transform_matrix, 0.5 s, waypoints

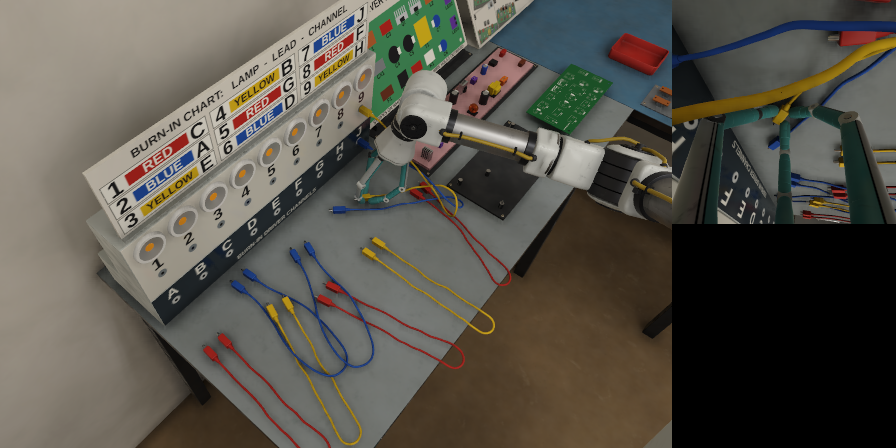R 626 -388 13, 22 23 -95, -73 69 0, 14, tips 0 -15 199, 10 7 197, -11 8 198. Base. Camera 266 264 957, 32 -48 -82, -82 -57 1
matrix: -0.651 -0.726 0.220 0.626 -0.688 0.687 0.231 -0.388 -0.320 -0.001 -0.948 0.013; gripper: 0.014; thumb: 0.000 -0.015 0.199; index: 0.010 0.007 0.197; middle: -0.011 0.008 0.198
base: 0.000 0.000 0.000

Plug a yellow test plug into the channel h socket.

matrix: -0.527 -0.727 0.440 0.624 -0.556 0.687 0.468 -0.388 -0.642 0.001 -0.766 0.009; gripper: 0.000; thumb: 0.000 -0.009 0.198; index: 0.010 0.003 0.198; middle: -0.009 0.004 0.197
